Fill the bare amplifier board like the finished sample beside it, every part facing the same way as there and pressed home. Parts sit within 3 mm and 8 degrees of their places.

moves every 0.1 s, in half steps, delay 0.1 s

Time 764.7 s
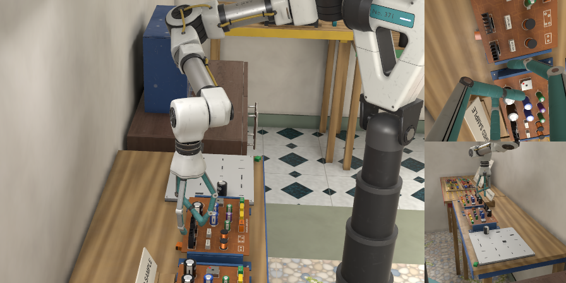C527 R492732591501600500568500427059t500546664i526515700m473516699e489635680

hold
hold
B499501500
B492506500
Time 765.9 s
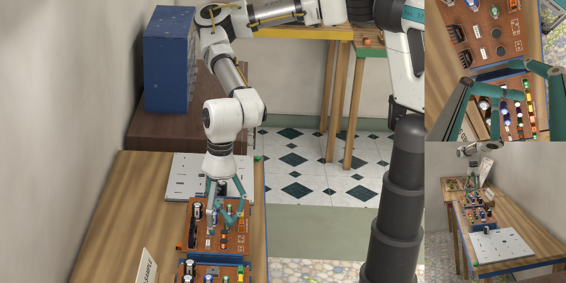C527 R508732591500600500567501426059t500546664i526515700m473516699e506635681

hold
hold
hold
hold
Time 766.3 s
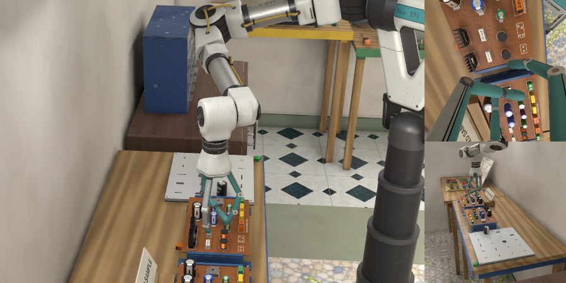C527 R507732593500600500567500426059t500546664i526515700m473516699e505635682

hold
hold
hold
R502498501t500497503i502501500m497501500
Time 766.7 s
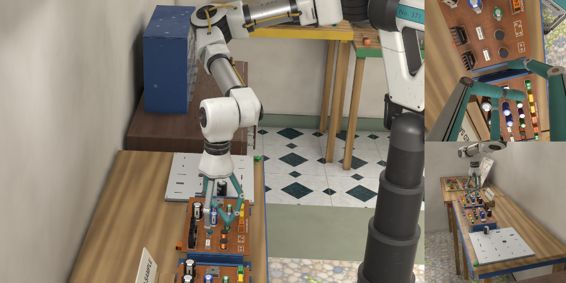C527 R508732592500600500567500426059t500546664i526515700m473516699e505635681

Ri503502501m497502501
Ri503502501m497502501
Rt500497503i503502501m497502501
Ri503502501
Rt500497503i503502500m498501500
Rt500497503i504502500
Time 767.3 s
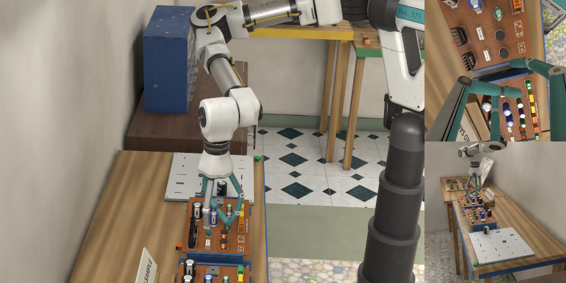C527 R508732592500600500567500426063t500541669i531518701m468518701e505635681

Ri504502500m498501500
Rt500497503
Rt500497502i503502500
Rt500497502i503502500m498501500
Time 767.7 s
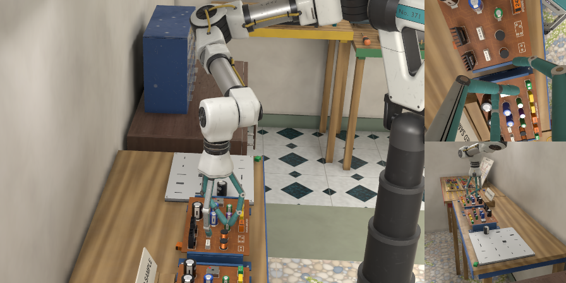C527 R507732592500600500567500426065t500537672i535520701m467519700e505635681

Rt500497502i503502500
Rt500497502i504502500
Rt500497502m499501499
Rt500497502i504502500m499501499
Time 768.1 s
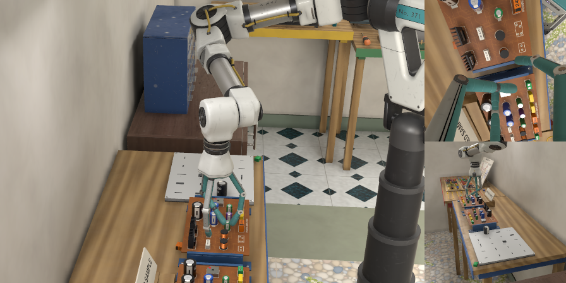C527 R507732592500600500567500426067t500533675i539523701m465520700e505635681

Rt500497502i503502500m498501500
Rt500497502i503502500m497501500
Rt500497502i503502500m497501500
Rt500497502i504502500m498501500
Rt500497502m498502500
Rt500497502i504502500
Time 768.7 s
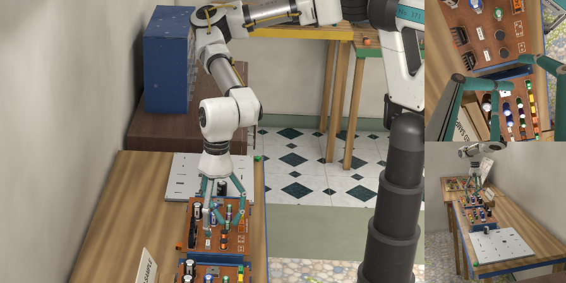C527 R508732592500600500567500426070t500528678i544526701m462522700e505635681

Rt500497502m498501500
Rt500497502i503502500
Rt500497502i503502500
Rt500497502i503502500
Rt500497502i504502500
Rt500497502
Rt500497502i504502500
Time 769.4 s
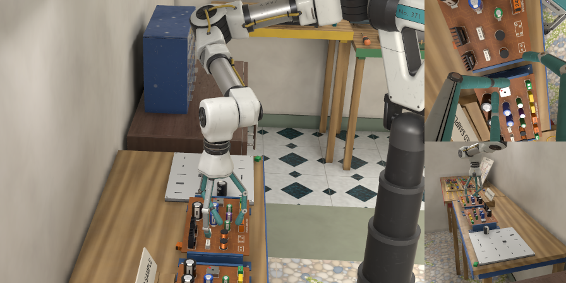C527 R508732592500600500567500426072t500520683i552530701m460523700e505635681

Rt500501501i503502500
Rt500497502i503502500
Rt500497502i503502500
Ri504502500
Rt500497502
Rt500497502i504502500
Rt500497502
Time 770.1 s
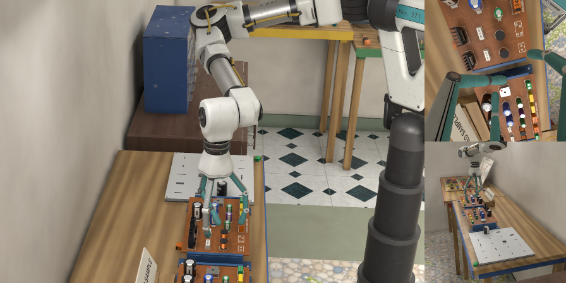C527 R508732592500600500567500426074t500515688i559534701m460523700e505635681

Rt500497502i503502499
Rt500497502i503502499
Rt500497502
Rt500497502
Rt500497502
Rt500497502
Rt500496502
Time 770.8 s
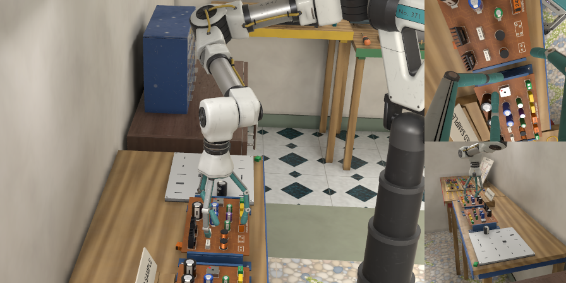C527 R508732592500600500567500426072t500508692i563536700m460523700e505635681

hold
R502496501498508499500t500474509i507504501
R498496503493520496500t500474509
R494494510487538490500t500474508i507504500
R488494516481554485500t500473505i508505499
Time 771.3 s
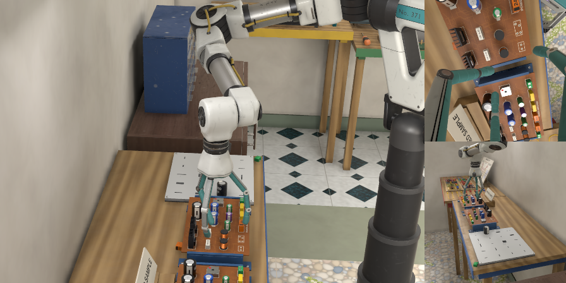C527 R507732592501600499564499423081t500485701i569540701m460523700e505635682

R483496522479568477500t500472503i508505499
R476498526477580471500t500472502i508504499
R472500530479586465500t500472499i507504499
R467504534480588459500t500472498
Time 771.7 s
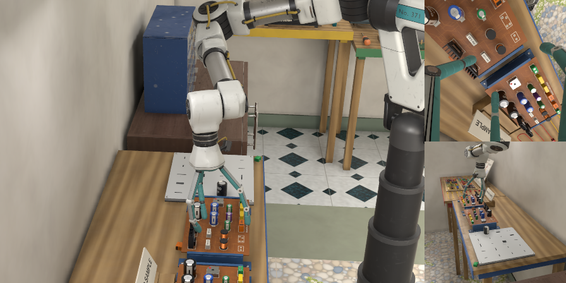C527 R505732595510598485531483406111t500451706i578545700m460523700e507635693

R464508535482588455500t500472496e520488571
R463512537485586450500t500477496
R463516537488584447500t500482496
R464522535490580444500t500488497
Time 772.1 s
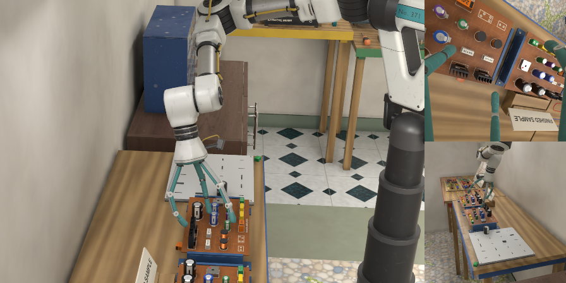C527 R500733599522592466475472407139t500415702i583548699m460523700e511634706

R464526535493578439500
R467532534495576435500
R468538532497572432500
R470544529499568428500
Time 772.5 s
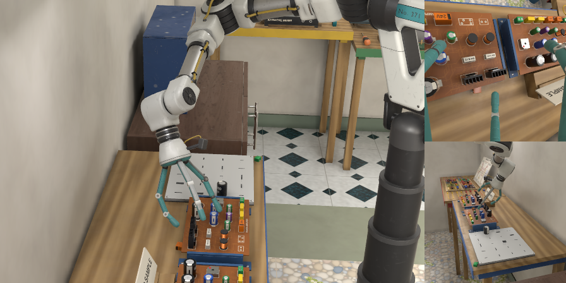C527 R494737604533580449428487432147t500403699i583548699m460523700e513635711

R475546525501562429500
R479544520502552435500
R487538515502542444500
R492534509501530457500
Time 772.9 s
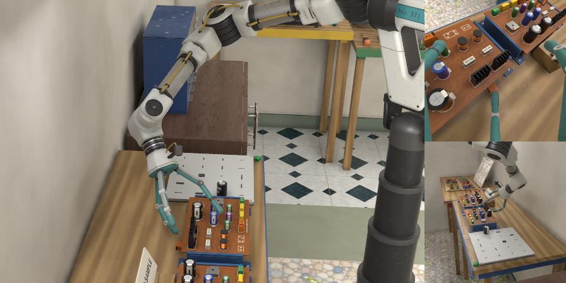C527 R489744608541565436409522464147t500403699i583548699m460523700e514643707

R499524506502520471500
R502514504502510485500
hold
hold
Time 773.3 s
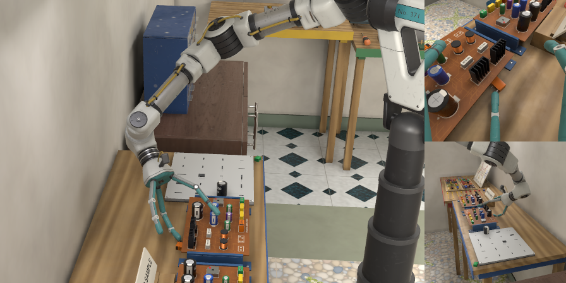C527 R488749609544556430412541477147t500403699i583548699m460523700e515650702

hold
R503496499
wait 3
R503496499
hold
hold
R510502499e498502492
R517506498
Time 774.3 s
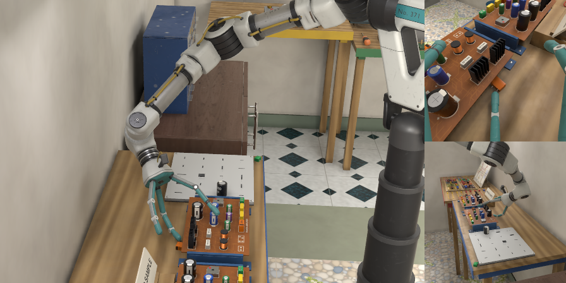C527 R488749609544556430412541477147t500403699i583548699m460523700e515650702

R529506498
R539502499
R542498499
R539496499
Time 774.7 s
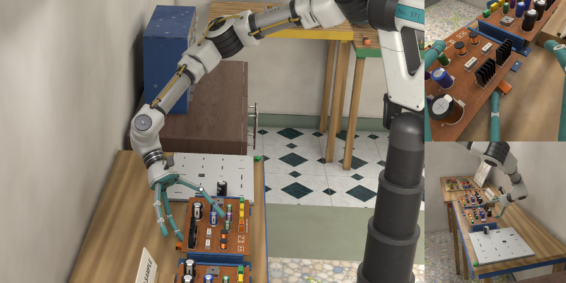C527 R492750609544556430412541477147t500403699i583548699m460523700e515649703

R533498498
R525498500
hold
hold
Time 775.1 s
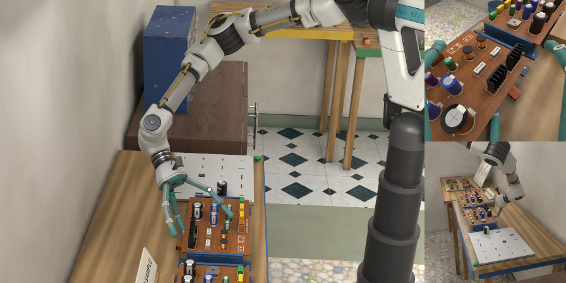C527 R497750609544556430412541478147t500403699i583548699m460523700e516648707

hold
R504496498
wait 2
R503498495
R501498489
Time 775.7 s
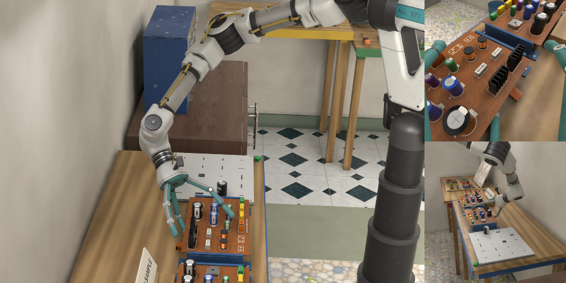C527 R497750609544556430412541477147t500403699i583548699m460523700e516648707

R503498483
R501496478
R500496475
R498496476
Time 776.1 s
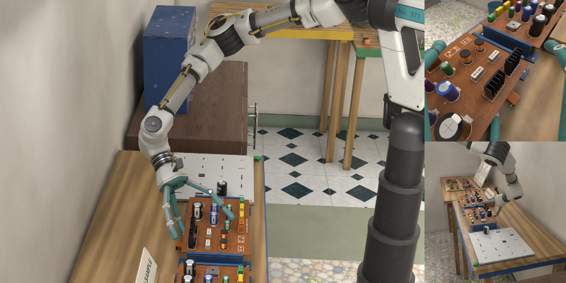C527 R497750606544556430412541477147t500403699i583548699m460523700e516649706

R491498483
R484498491
R479498497
R477496501
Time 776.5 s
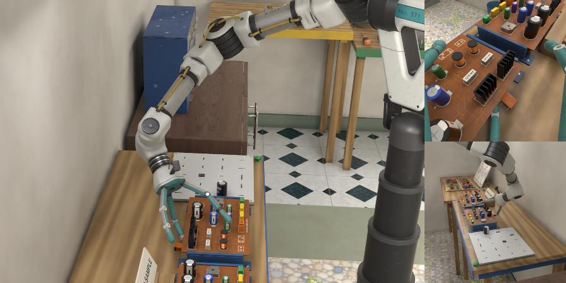C527 R495750603544556430412541477147t500403699i583548699m460523700e515650703

R479496500
R484496500
R488496500
hold
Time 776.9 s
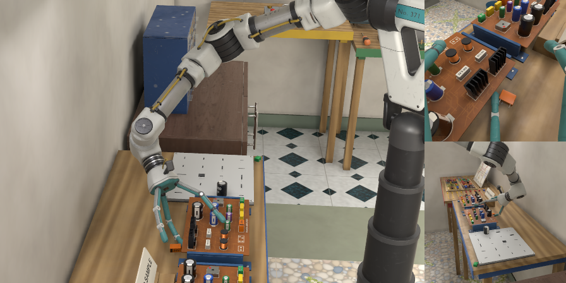C527 R491750603544556430412541477147t500403699i583548699m460523700e515651700

R500496504
R503498506
R502498513
R497496517
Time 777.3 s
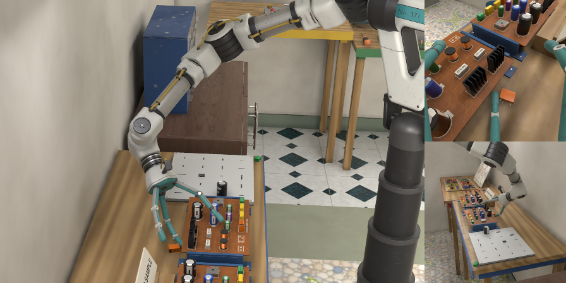C527 R490750604544556430412541477147t500403699i583548699m460523700e515651700

R493496517
R494496515
hold
R500496504
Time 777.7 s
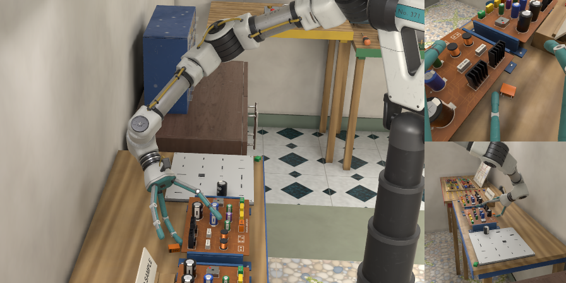C527 R489750607544556430412541477147t500403699i583548699m460523700e515651700

hold
hold
hold
R502486501e495492497
R500476504
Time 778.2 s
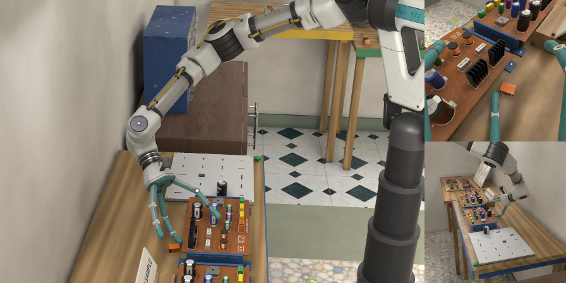C527 R489750607544556430412541477147t500403699i583548699m460523700e515651700

R491462504
R486456504
R478450502
R476450498
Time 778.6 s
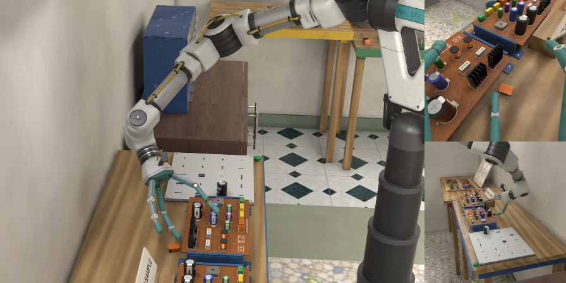C527 R487745608544556430412541478147t500403699i583548699m460523700e514647702

R477454496
R480460498
R488472500
hold
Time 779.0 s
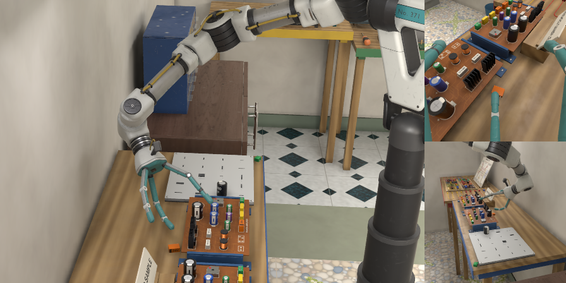C527 R483738607544556430412541477147t500403699i583548699m460523700e513644703

hold
hold
hold
Rt500507500i494496501m518490500
Rt500523506i479488506
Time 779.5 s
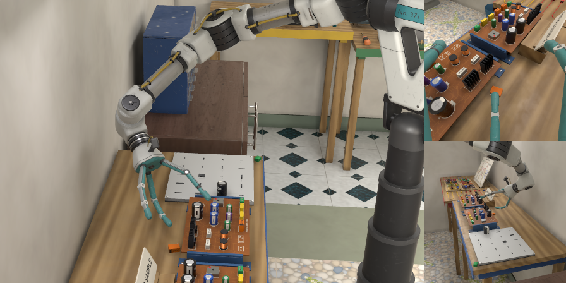C527 R482736607544556430412541477147t500403699i583548699m460523700e513644703

Rt500528506i476486507m516491499
Rt500528505i475486505
Rt500528502i475486503
Rt500528501i479488501
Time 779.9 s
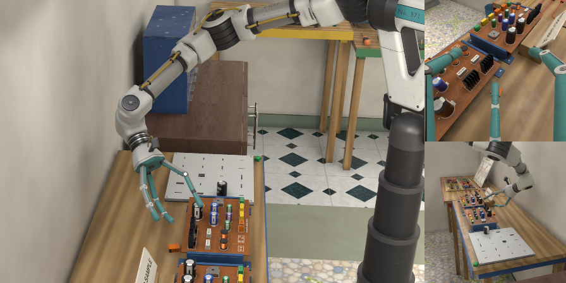C527 R482736607544556430412541477094t500433705i558534706m478513699e513644703

Rt500528499i483490499
Rt500528497i489493498
Rt500527495i491495497
Rt500527493i492495497
